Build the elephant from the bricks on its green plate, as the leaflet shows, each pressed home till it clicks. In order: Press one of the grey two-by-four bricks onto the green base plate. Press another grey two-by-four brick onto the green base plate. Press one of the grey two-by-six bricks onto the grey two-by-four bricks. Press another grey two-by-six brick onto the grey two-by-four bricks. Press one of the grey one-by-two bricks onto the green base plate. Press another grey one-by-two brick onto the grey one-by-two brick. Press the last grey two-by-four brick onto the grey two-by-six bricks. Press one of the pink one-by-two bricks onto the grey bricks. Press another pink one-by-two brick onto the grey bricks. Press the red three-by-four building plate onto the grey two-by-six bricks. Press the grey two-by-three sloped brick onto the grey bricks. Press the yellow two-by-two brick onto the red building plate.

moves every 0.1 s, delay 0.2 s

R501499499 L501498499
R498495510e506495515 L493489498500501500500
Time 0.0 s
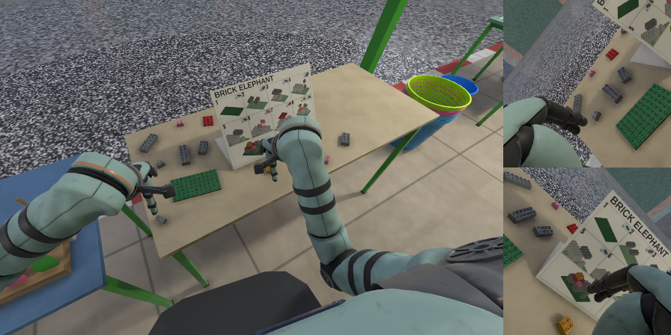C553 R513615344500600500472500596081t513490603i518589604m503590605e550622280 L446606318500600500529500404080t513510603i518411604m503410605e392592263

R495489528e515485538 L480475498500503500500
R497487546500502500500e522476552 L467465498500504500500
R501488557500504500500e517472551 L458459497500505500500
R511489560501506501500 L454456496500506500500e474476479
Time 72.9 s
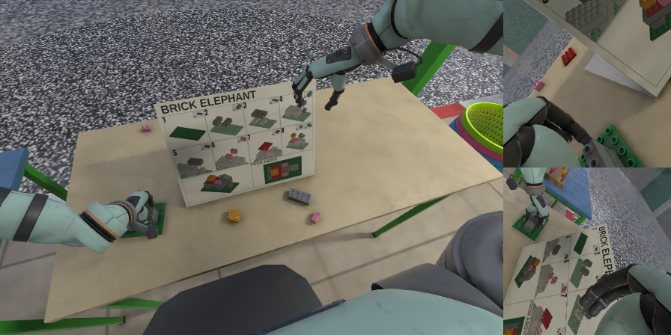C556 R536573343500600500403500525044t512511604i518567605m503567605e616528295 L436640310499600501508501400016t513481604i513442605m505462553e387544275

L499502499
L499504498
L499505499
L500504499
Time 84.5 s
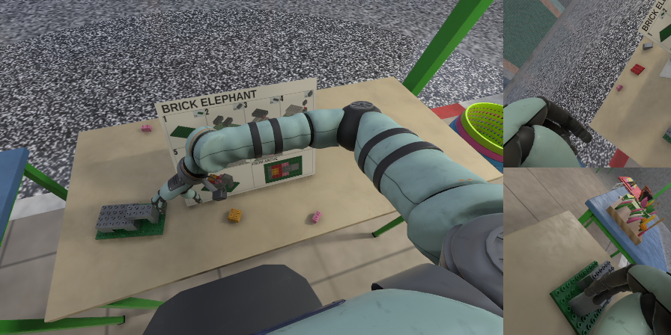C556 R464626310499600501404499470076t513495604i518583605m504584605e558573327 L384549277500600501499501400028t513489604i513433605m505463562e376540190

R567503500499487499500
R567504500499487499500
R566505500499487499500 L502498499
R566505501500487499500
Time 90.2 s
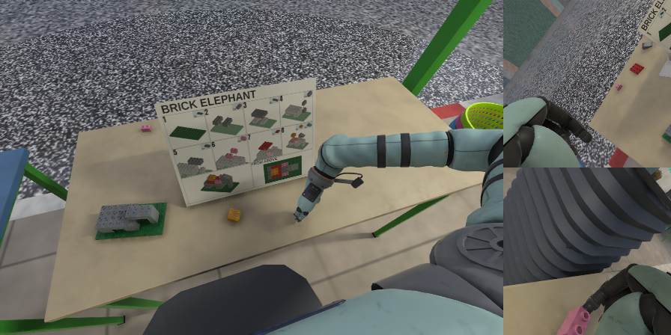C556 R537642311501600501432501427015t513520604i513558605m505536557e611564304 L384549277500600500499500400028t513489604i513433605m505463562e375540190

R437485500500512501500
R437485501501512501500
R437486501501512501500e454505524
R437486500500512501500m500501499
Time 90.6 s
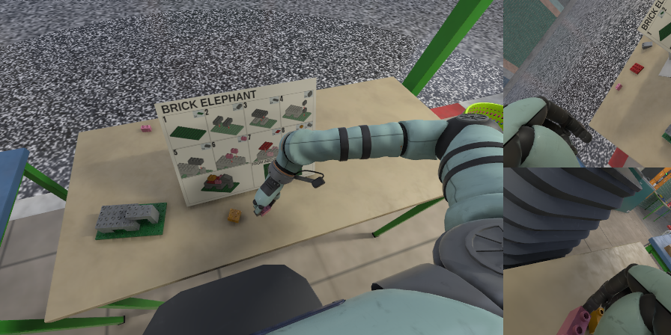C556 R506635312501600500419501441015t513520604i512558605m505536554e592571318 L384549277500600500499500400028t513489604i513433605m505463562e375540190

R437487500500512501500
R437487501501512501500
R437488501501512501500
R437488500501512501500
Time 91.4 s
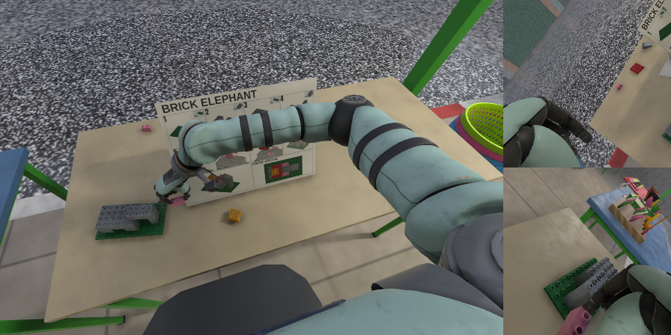C556 R450626314502600500403502474015t513520604i512558605m505537553e543570327 L384549277500600500499500400028t513489604i513433605m505463562e376540190

R444504501501511501500
R455507501501509501500
R471506501501506501500
R489503500
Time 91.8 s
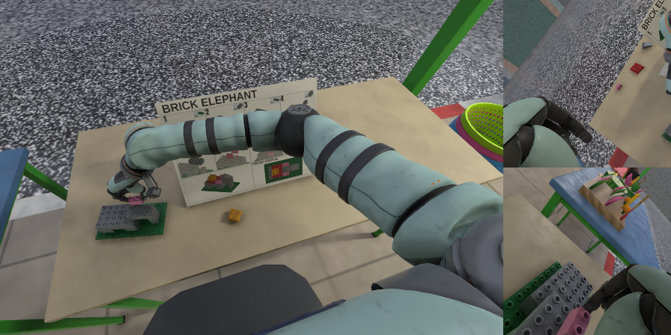C556 R426628315501600499401501489015t513520604i512558605m505537553e521571318 L385549277500600500499500400028t513489604i513433605m505463562e376540190

hold
R502499500501501501500
L502498499
hold
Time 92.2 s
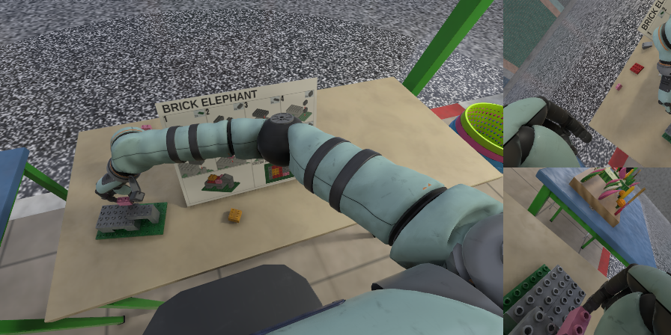C556 R423629315501600500400501492015t513520604i512558605m505537553e517572316 L385549277500600500499500400028t513489604i513433605m505463562e376540190

R501499500
R502500502
R502502503
R502506502
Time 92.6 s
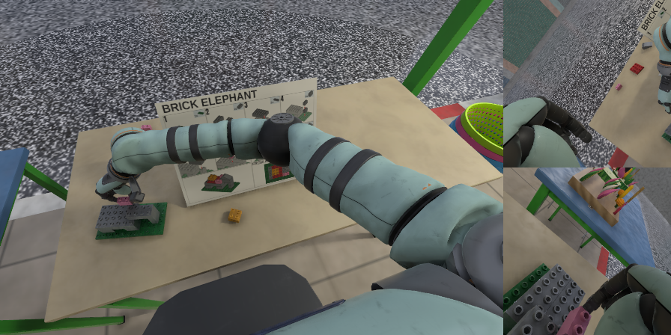C556 R423629315501600500400501492015t513520604i512558605m505537553e518572316 L385549277500600500499500400028t513489604i513433605m505463562e376540190

R501508500
R501507498
R501506498
R501505499
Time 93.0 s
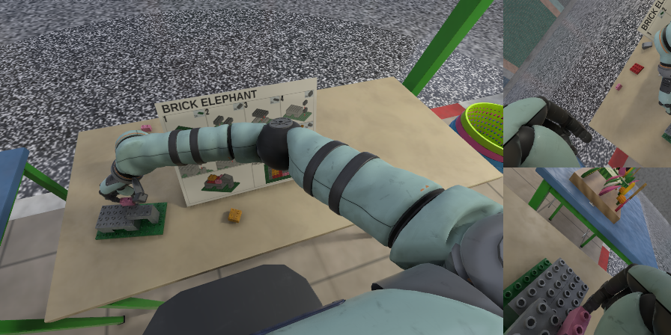C556 R422632316501600500400501492015t513520604i512558605m505537553e517574315 L385549277500600500499500400028t513489604i513433605m505463562e376540190

R501503499
hold
R501499499
R501499498
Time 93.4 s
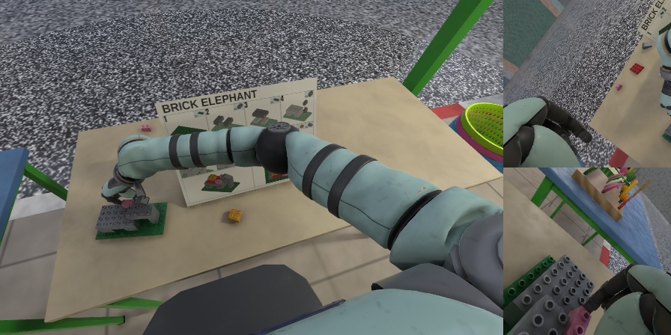C556 R422635316501600500400501492015t512520604i512558605m505537553e517575314 L385549277500600500499500400028t513489604i513433605m505463562e376540190

R502499498
R503499499
R503499500
R501499500
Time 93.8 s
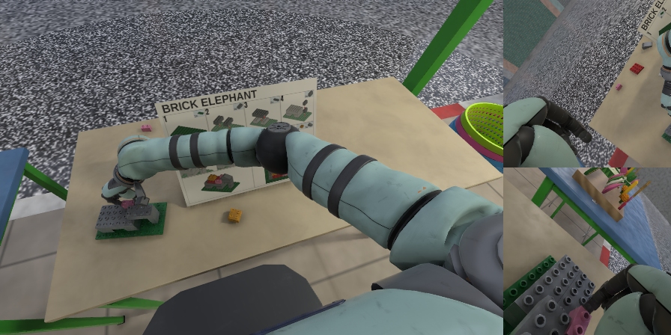C556 R423635315501600500400501492015t512520604i512558605m505537553e517575314 L385549277500600500499500400028t513489604i513433605m505463562e376540190

R501501500
R501503499
R501504499
R501504499
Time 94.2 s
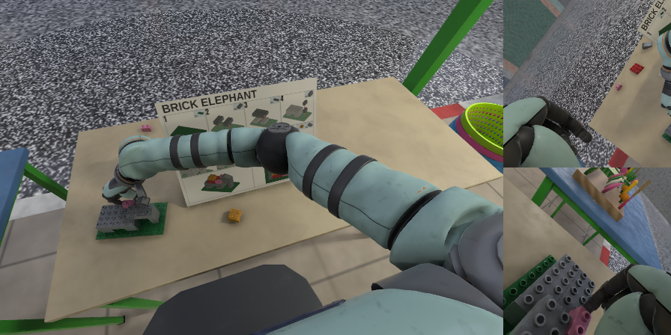C556 R423635316501600500400501492015t512520604i512558605m505537553e517576314 L385549277500600500499500400028t513489604i513433605m505463562e376540190

R501503499
R501503500
R501502500
R501501500
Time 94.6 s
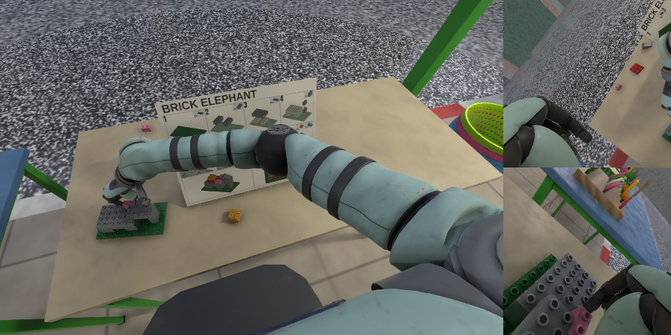C556 R422636316500600500400500492015t512520604i512558605m505537553e516576314 L385549277500600500499500400028t513489604i513433605m505463562e376540190

R501500500
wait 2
R501500499t502513497i502488497
R501499499t501504499i501496499
Rt500499500i500501500
R501499499t500499500i500501500
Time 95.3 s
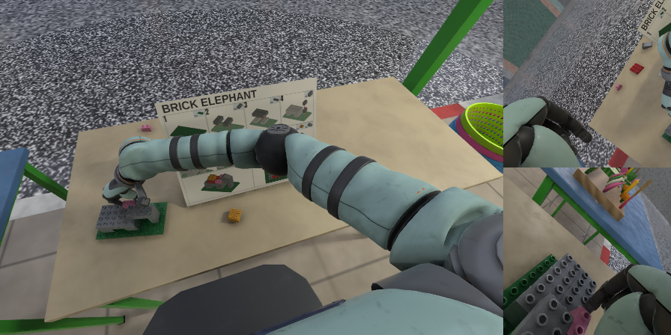C556 R422636316501600500400501492016t513519604i513558605m505537553e516576314 L385549277500600500499500400028t513489604i513433605m505463562e376540190

Rt500498500i500502500
R502496499t500498500i500502500
R502485499t500494500i500506500m500500501
R505474500t500494500i500507500m500499505
R522470504i500505500m500499506
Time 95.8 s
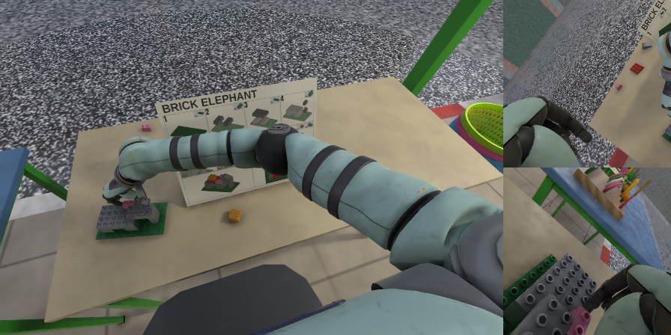C556 R423636315501600500400501492020t513517604i513561605m505537553e517576314 L385549277500600500499500400028t513489604i513433605m505463562e376540190

R542471507t500498500m500499506e541482527
R553474509m500500505
R556476509
R557478509
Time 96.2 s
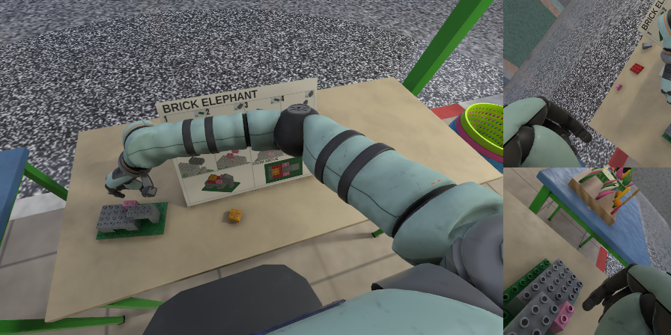C556 R432624317500600501400500492028t512511604i513567605m505536559e528569323 L385549277500600500499500400028t513489604i513433605m505463562e376540190

R557479510
R556479509499500499500
R556479509
R557480510
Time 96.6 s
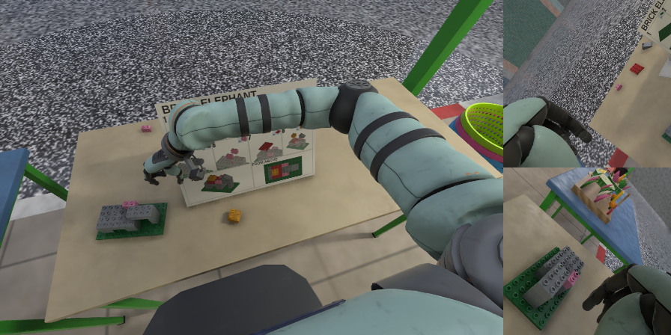C556 R456615321500600501400500492028t512511605i513567605m505536562e552563330 L385549277500600500499500400028t513489604i513433605m505463562e376541190

R558481510
R557481510
R557482510
R557482510
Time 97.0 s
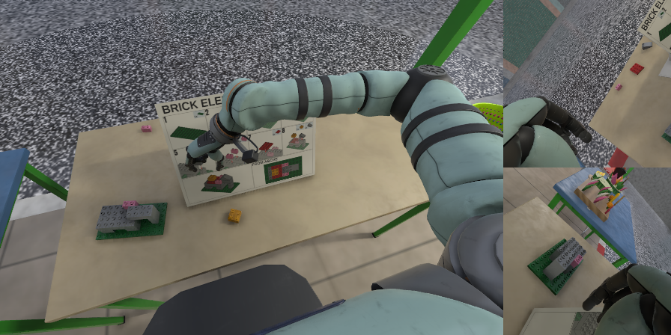C556 R480606325500600501400500493028t512511605i513567605m505536562e576556328 L384549277500600500499500400028t513489604i513433605m505463562e376541190

R557482510
R558482510
R558483510
R557485510
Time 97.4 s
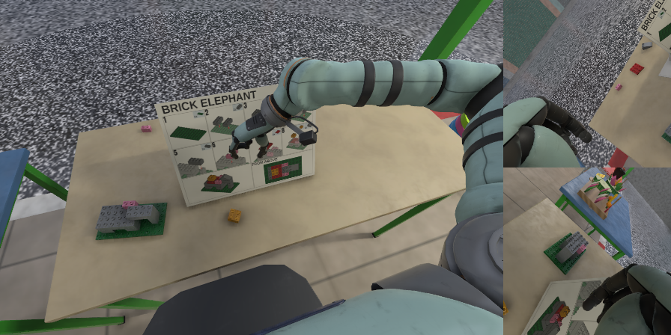C556 R508598330500600501400500493028t512511605i513567605m505536562e604545314 L384549277500600500499500400028t513489604i513433605m505463562e375541190

R553487509
R544491508
R534495506
R519498503
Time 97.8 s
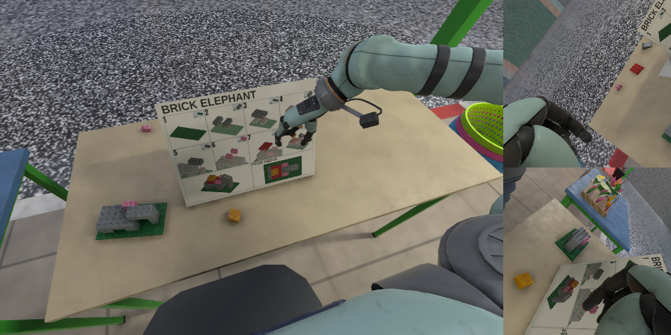C556 R531592334500600501400500493028t512511605i513567605m505536562e616537299 L384549277500600500499500400028t513489604i513433605m505463562e375540190

hold
R501499500500500500500
hold
hold
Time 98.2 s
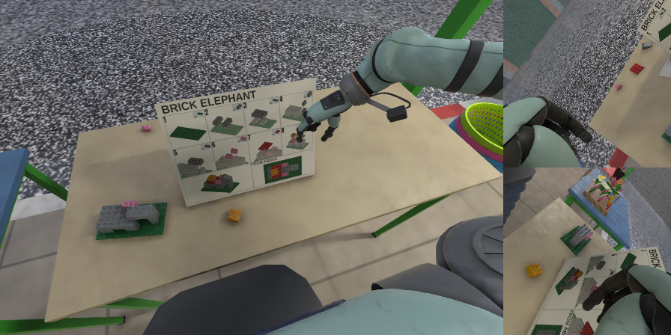C556 R538591336500600500400500492028t512511605i513567605m505536562e618536296 L384549277500600500499500400028t513489604i513433605m505463562e375540190

B500500501
B500499504
B499498509
B498498516
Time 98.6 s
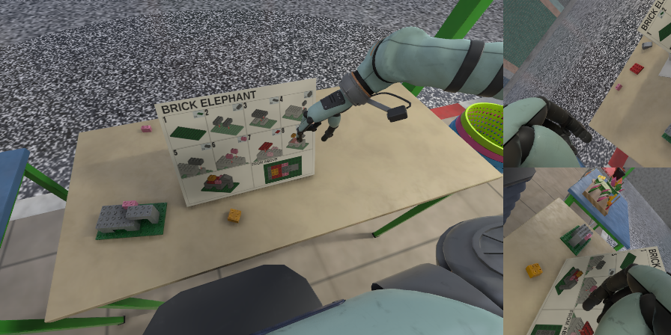C556 R538591336500600500400500492028t512511605i513567605m505536562e618536296 L384549277500600500499500400028t513489604i513433605m505463562e375540190

B498497523
B498495530
B497494537
B496494542
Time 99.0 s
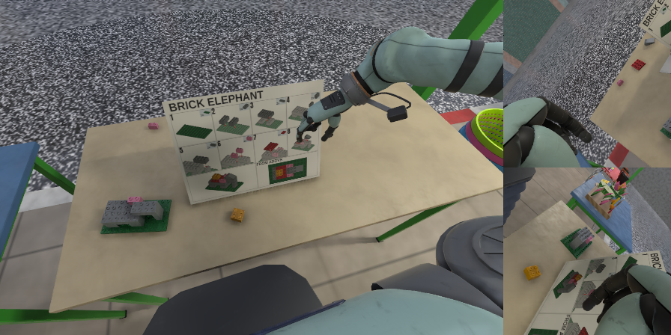C556 R538591336500600500400500492028t512511605i513567605m505536562e618536298 L384549277500600500499500400028t513489604i513433605m505463562e376540188

B496493548
B495492554
B495491559
B495490563
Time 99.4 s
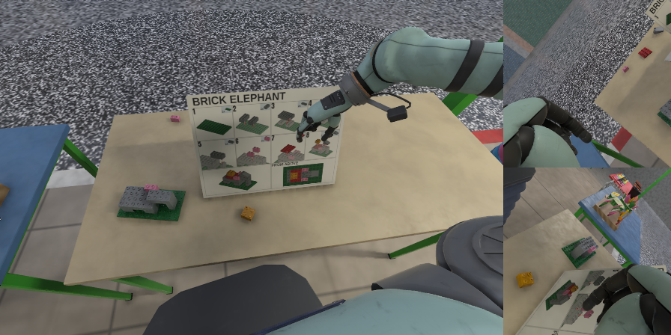C556 R538591336500600500400500492028t512511605i513567605m505536562e617536299 L384549277500600500499500400028t513489604i513433605m505463562e377540187

B494490568
B494489572
B494488575
B493488577
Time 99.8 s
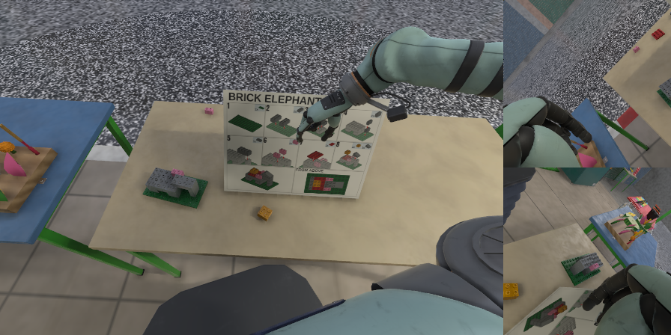C556 R538591336500600500400500492028t512511605i513567605m505536562e618536296 L384549277500600500499500400028t513489604i513433605m505463562e375540190

B493488579
B494488581
B494488582
B493487583
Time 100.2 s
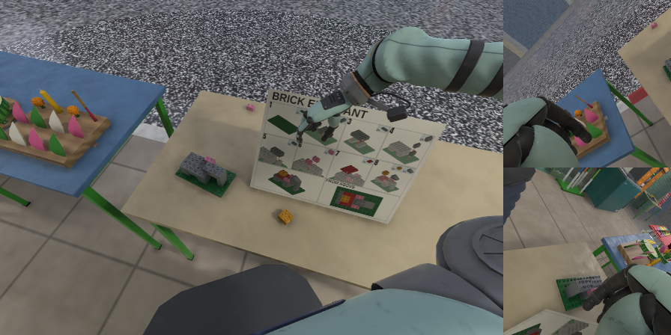C556 R538591336500600500400500492028t512511605i513567605m505536562e616536300 L384549277500600500499500400028t513489604i513433605m505463562e377540186

B493487583
B493487583
B493487582
B494488579
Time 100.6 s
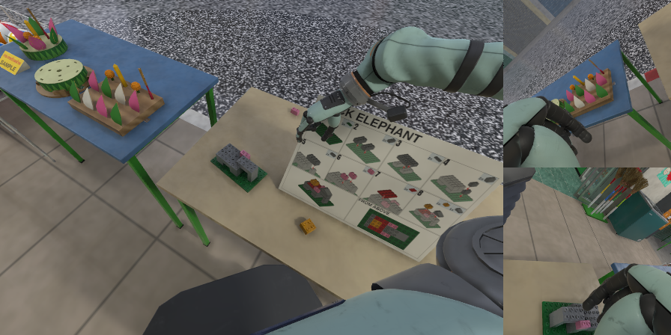C556 R538591336500600500400500492028t512511605i513567605m505536562e616536300 L384549277500600500499500400028t513489604i513433605m505463562e377540186

B494489576
B494489574
B494489571
B494490567
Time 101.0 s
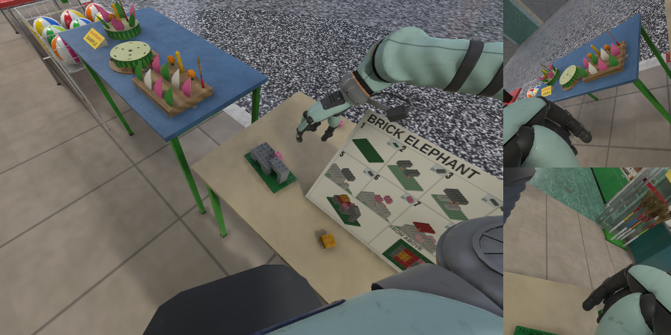C556 R538591336500600500400500492028t512511605i513567605m505536562e616536300 L384549277500600500499500400028t513489604i513433605m505463562e377540186

B495490562
B495491558
B495492553
B496493547
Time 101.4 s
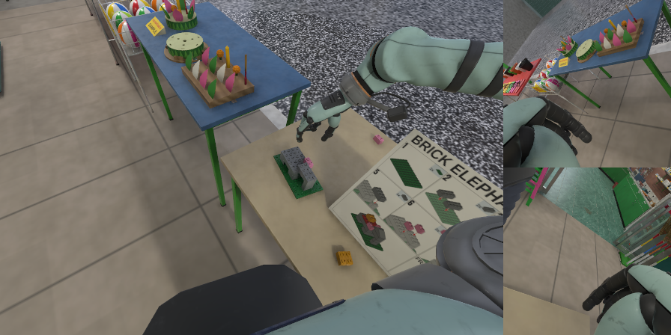C556 R538591336500600500400500492028t512511605i513567605m505536562e617536299 L384549277500600500499500400028t513489604i513433605m505463562e377540187

B497494541
B497495535
B497496528
B498497521
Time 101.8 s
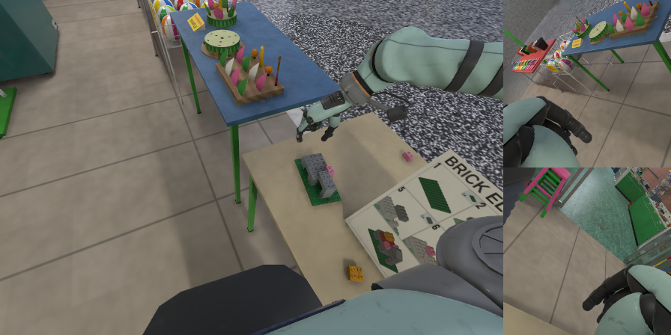C556 R538591336500600500400500492028t512511605i513567605m505536562e618536297 L384549277500600500499500400028t513489604i513433605m505463562e375540190

B499497515
B499498509
hold
hold
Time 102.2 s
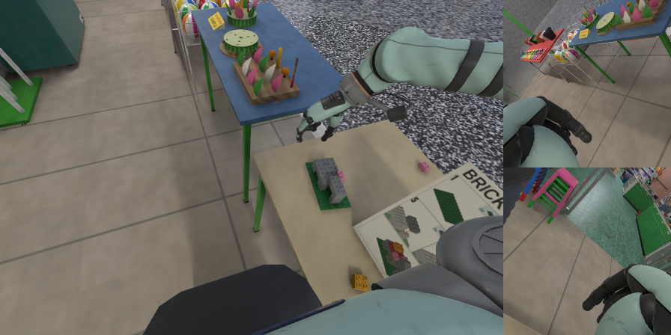C556 R538591336500600500400500492028t512511605i513567605m505536562e618536297 L384549277500600500499500400028t513489604i513433605m505463562e375540190

hold
R518501503500510498500t500498500i500502500
R537505507501520497500t500497500i500503500
R549510511502525496500i500503500
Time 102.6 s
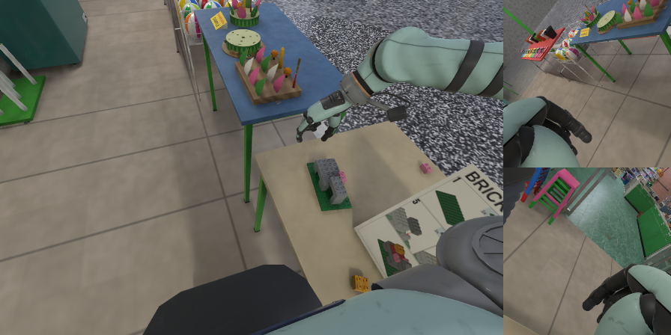C556 R538591336500600500400500492028t512511605i513567605m505536562e618536296 L384549277500600500499500400028t513489604i513433605m505463562e375540190

R556514515502528495500
R557516517503529495500
R557518519503529495500
R556519519504528496500
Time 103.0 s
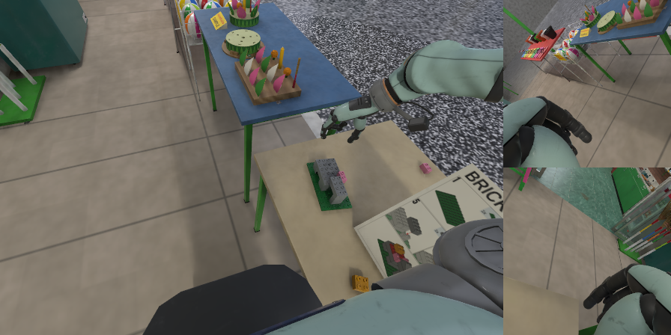C556 R558596341506600501404506528032t512509605i513570605m505536562e623528284 L384549277500600500499500400028t513489604i513433605m505463562e375541190

R556519519504526495500
R556520518504525495500
R556520516505524495500
R557520514505522495500
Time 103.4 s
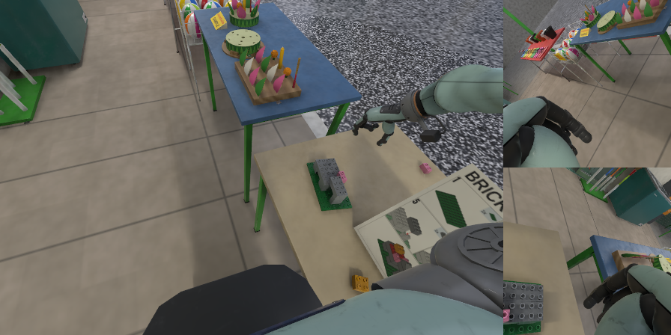C556 R583605349513599501425509566032t512508605i513570605m505536562e623523278 L384549277500600500499500400028t513489604i513433605m505463562e375540190

R558521513506521495500
R558522510506520495500
R558522508505518495500
R558522504505516495500
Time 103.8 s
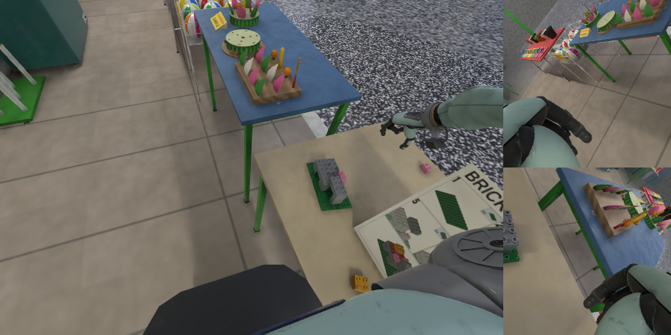C556 R611616356521598503456507589032t512508605i513570605m505536562e624527279 L384549277500600500499500400028t513489604i513433605m505463562e375540190

R559522500505514495500
R558523496504512496500
R555522494504510496500
R545519493503507496500
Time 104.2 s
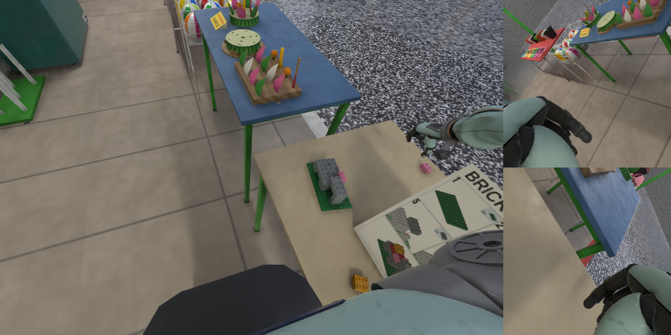C556 R633625357527596503476504597032t512508605i513570605m505536562e625532281 L384549277500600500499500400028t513489604i513433605m505463562e375540190

R533516494502505497500
R518509497
hold
R502498500
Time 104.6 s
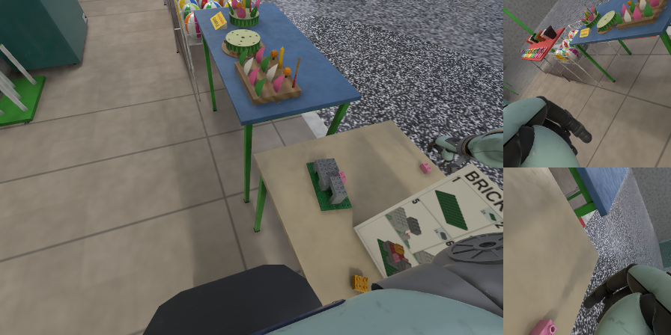C556 R652634354532595504487500599032t512508605i513570605m505536562e626540282 L384549277500600500499500400028t513489604i513433605m505463562e375540190

R501498500
hold
hold
R500514501
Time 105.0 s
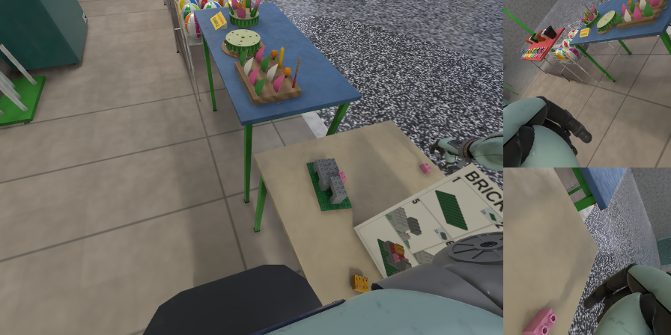C556 R654635354532595504488500599032t512508605i513570605m505536562e626541283 L384549277500600500499500400028t513489604i513433605m505463562e375540190

R500529501t500503500i500497500e502530502 Le500499500
R501528500t500509500i500491500e501531498
R502519499t500505500i500495500
R501508500t500504500i500495500
